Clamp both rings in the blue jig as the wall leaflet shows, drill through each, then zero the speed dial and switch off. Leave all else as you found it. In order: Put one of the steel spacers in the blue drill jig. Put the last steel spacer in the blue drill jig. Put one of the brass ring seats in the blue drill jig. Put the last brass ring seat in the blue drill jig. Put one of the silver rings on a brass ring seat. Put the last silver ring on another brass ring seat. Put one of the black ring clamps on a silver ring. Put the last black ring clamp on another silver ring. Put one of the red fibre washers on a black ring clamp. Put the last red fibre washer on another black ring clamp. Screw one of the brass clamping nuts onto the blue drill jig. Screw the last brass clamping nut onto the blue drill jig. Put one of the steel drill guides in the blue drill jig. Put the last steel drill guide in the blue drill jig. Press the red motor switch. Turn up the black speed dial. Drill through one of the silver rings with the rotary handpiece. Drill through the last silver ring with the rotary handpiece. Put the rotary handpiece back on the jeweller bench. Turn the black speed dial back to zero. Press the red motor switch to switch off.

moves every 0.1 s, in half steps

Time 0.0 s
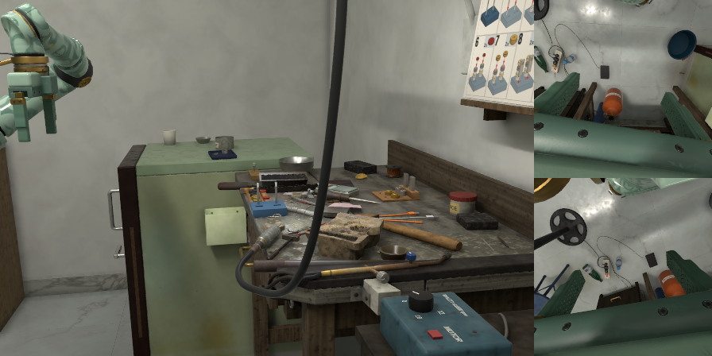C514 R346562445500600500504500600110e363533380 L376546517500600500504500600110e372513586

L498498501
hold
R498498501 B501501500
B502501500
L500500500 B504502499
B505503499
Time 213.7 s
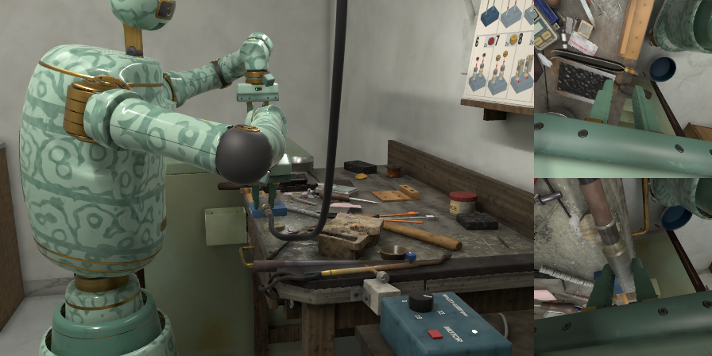C514 R490592544494591542401500485025e485546450 L487558610500600500401500485026e456520674

hold
hold
hold
hold
hold
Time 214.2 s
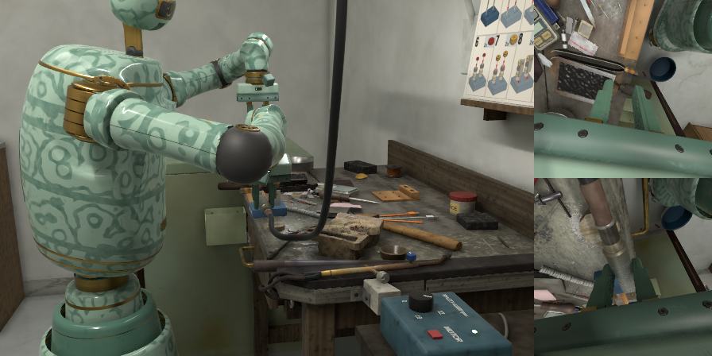C514 R490592544494591542401500485025e485546450 L487558610500600500401500485026e456520674

hold
hold
hold
hold
hold
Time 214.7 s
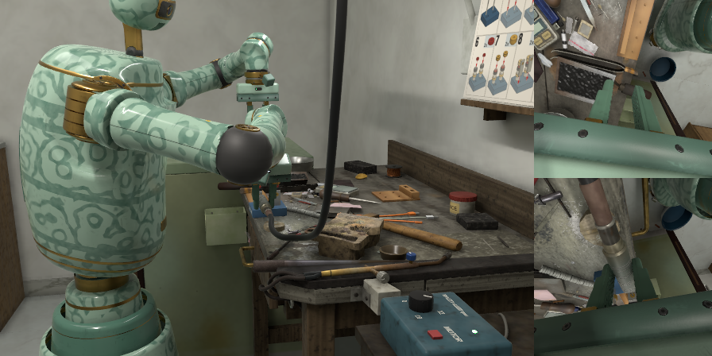C514 R490592544494591542401500485025e485546450 L487558610500600500401500485026e456520674

hold
hold
hold
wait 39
R499498496
R500498487
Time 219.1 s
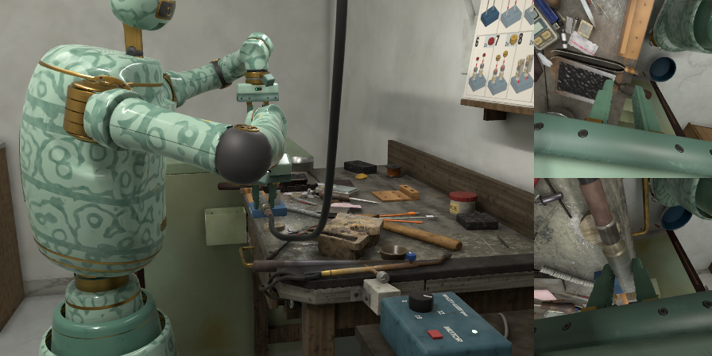C514 R490592543494590542401500485025e485546449 L487558611500600500401500485026e456520674

R502498482
R503498478
R503500467501506502500
R502500452501514502500
R502500442500524500500
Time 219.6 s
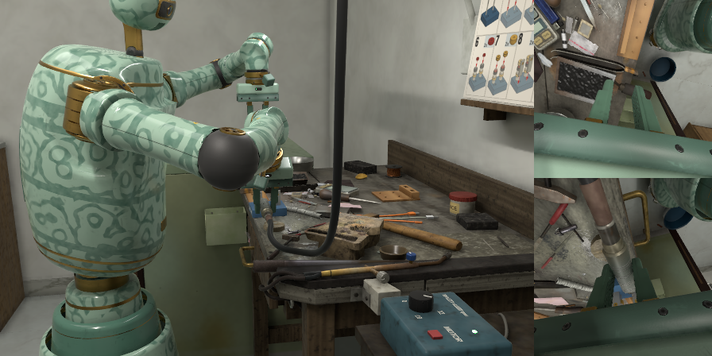C514 R491593533496590543400500492025e480546441 L487558611500600500401500485026e456520674

R503500437497532499500
R501498438498536501500
R501498438498538501500
R502502442498538501500
R500506449498534501500e460492466
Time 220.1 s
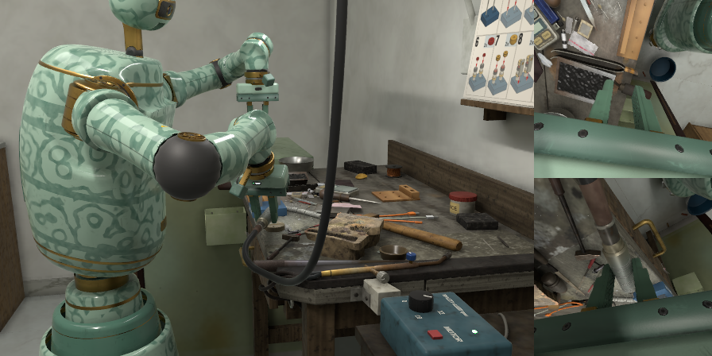C514 R492593517511591540404500527025e467546427 L487558611500600500401500485026e456520674

R500520464498520501500
R499530481
R499532492
R497526497
R497516499
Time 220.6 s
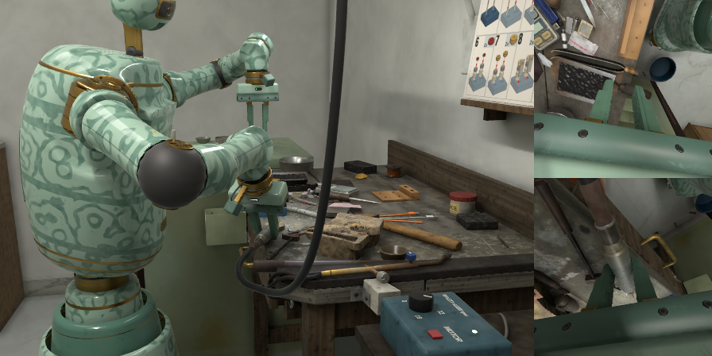C514 R492601513513591539405500532025e462548424 L487558611500600500401500485026e456520674

R498508501
R500502500
hold
hold
hold
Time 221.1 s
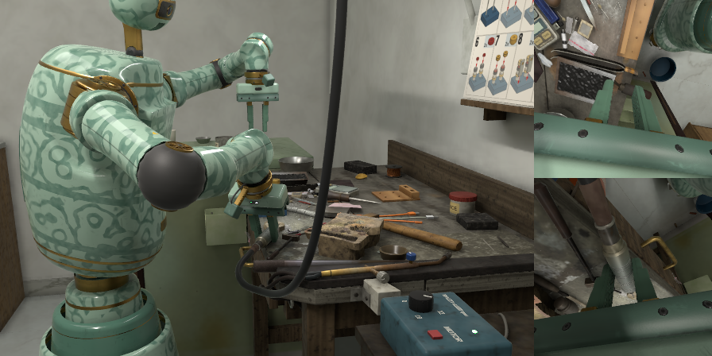C514 R492602513513591539405500532025e462548424 L487558611500600500401500485026e456520674

R498486501
R499474503
R503460508500498500500
R504452518500492500500
R509466535500480500500
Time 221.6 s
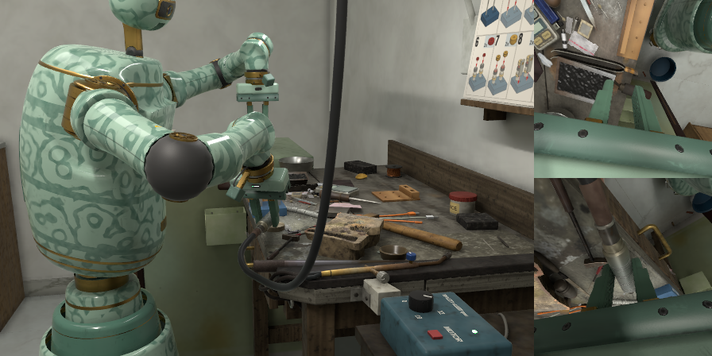C514 R493593516511591540404500528025e464545425 L487558610500600500401500485026e456520674

R511488549502468499500e546496539
R514498555502464499500e550496544
R514498557502466499500
R512496557502466499500
R511496553502468499500
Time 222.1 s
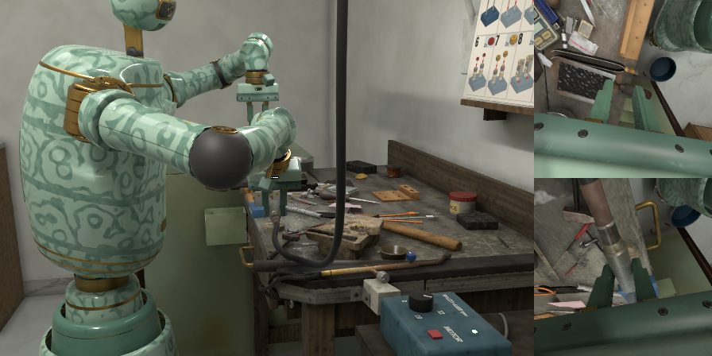C514 R496592531497590543400500495025e477545437 L487558611500600500401500485026e457520674

R508498540500476500500
R505498526500484500500
R502498512501492497500
hold
hold
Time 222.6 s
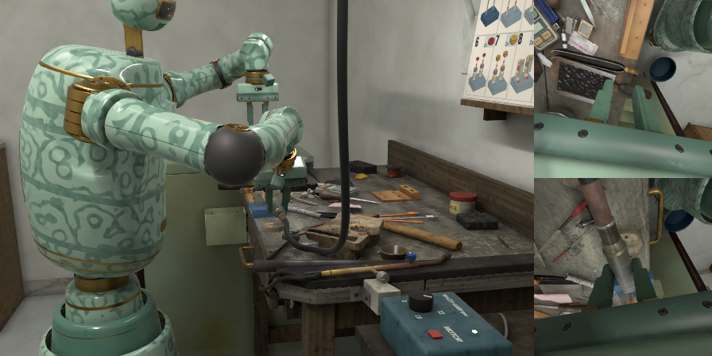C514 R498593536494590543401500485025e482545444 L487558611500600500401500485026e457520674

R500498500
R501498502
R505498507
R511498513
R515498518
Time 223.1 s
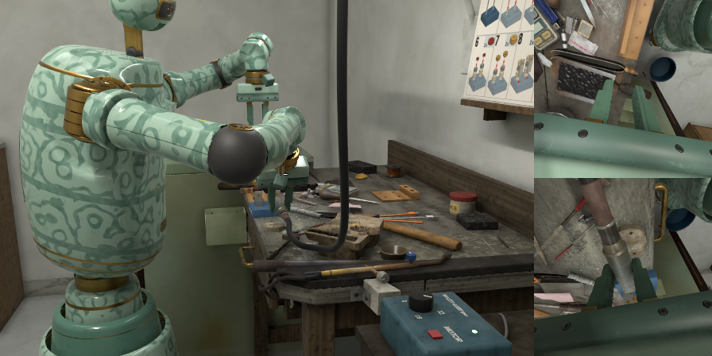C514 R500593538494590543401500485025e483545445 L487558611500600500401500485026e457520674

R516498520500498500500
R512496515
R506496511
R502498506
R499498504
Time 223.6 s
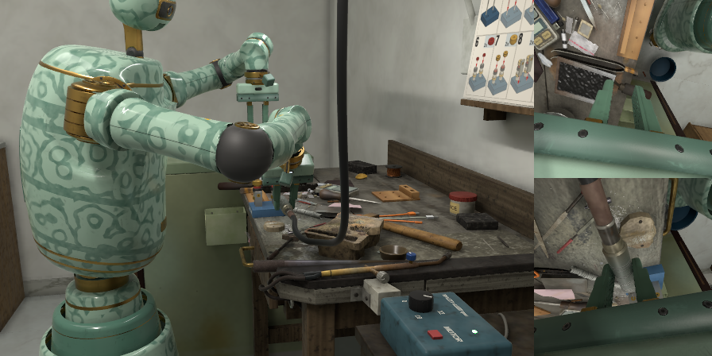C514 R502592541493590543401500484025e485545449 L487558611500600500401500485026e457520674

R499498504
R499498504
R498498505
R498498505
R498498505
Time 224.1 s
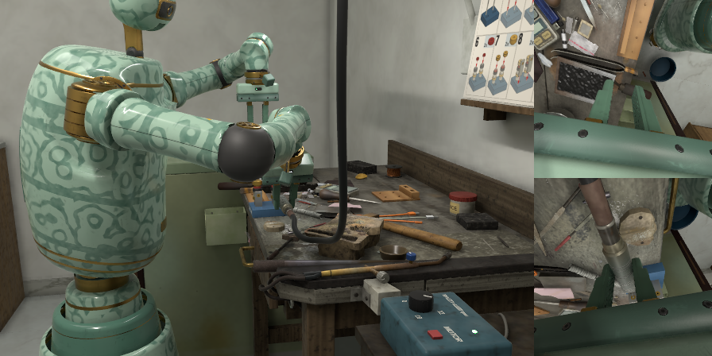C514 R502592543493590543401500484025e486545450 L487558611500600500401500485026e457520674

hold
R499498503
hold
hold
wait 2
R497498503
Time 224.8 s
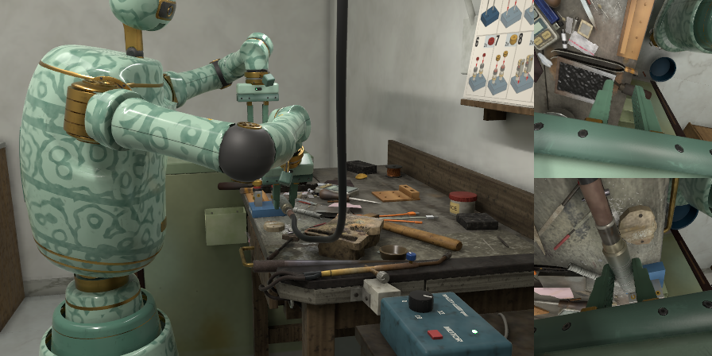C514 R502592543493590543401500484025e486545451 L487558611500600500401500485026e457520674

R498498505
R498498507
R499498509
R496498508
R498498505
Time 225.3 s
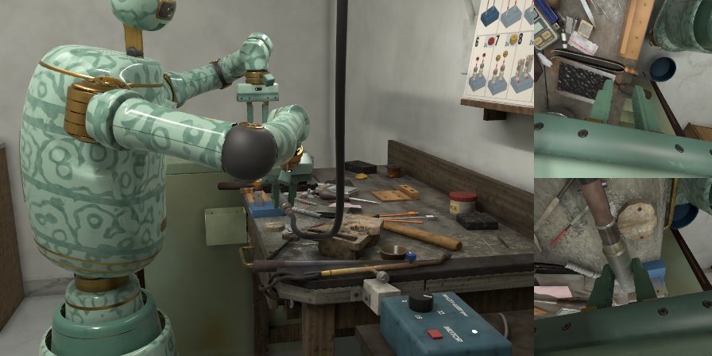C514 R501592545493590542401500484025e487545452 L487558611500600500401500485026e457520674

R498498505
hold
hold
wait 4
R499498503
hold
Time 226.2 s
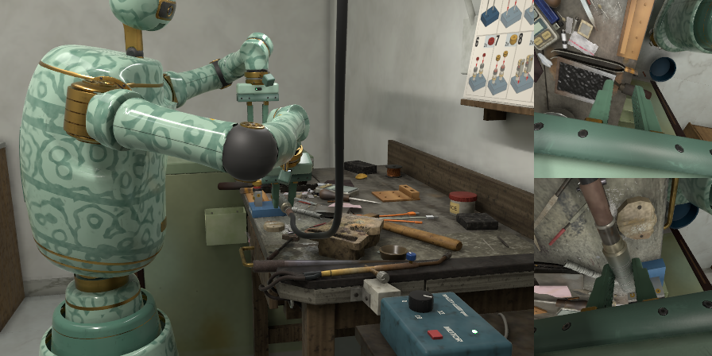C514 R501592545493590542401500484025e487545453 L487558610500600500401500485026e457520674

hold
hold
hold
hold
hold
hold
R498498505
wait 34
R499498496
R500498487
R501498480
